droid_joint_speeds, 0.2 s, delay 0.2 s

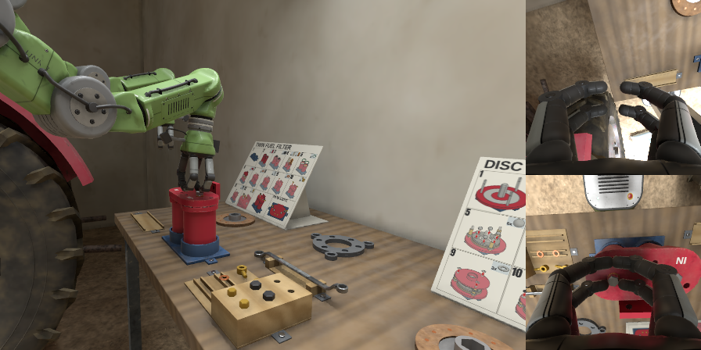R joints -24 4 37 68 114 159 47, 459 -15 958, -14 0 -99, 2 100 0, 0, tips 18 -7 131, 18 6 131, -18 14 131, -18 -15 130. L joints 30 15 58 33 51 -135 97, 529 458 1032, 0 0 -100, -24 -97 0, 15, tips 19 15 131, 18 -16 131, -18 -15 131, -18 16 131. Torso joints 825. Base. Camera 195 -734 1109, 54 83 -14, 84 -54 2

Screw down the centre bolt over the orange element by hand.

[0.02, 0.33, -0.89, 0.73, 0.38, -0.32, 2.58, 1.00, 0.000, -0.009, 0.001, 0.000, 0.000, 0.000, 0.000, 0.000, 0.000, 0.000, 0.000, 0.000, 0.00, -0.01, 0.01, 0.00, 0.00, 0.00, 0.00, 0.88, 0.000, 0.000, 0.000, 0.000, 0.000, 0.000, 0.000, 0.000, 0.000, 0.000, 0.000, 0.000, 0.000, 0.000, 0.000, 0.00]
